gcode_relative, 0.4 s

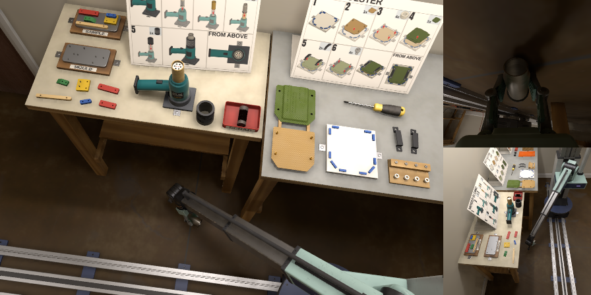R 623 -372 26, -39 31 -87, -40 -91 -14, 41. Base. Camera 566 11 1860, -2 -40 -92, -99 -12 7

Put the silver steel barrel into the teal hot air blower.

G91 G1 X0.3 Y-0.4 Z42.4 A0.0 B0.0 C0.0 S31.5
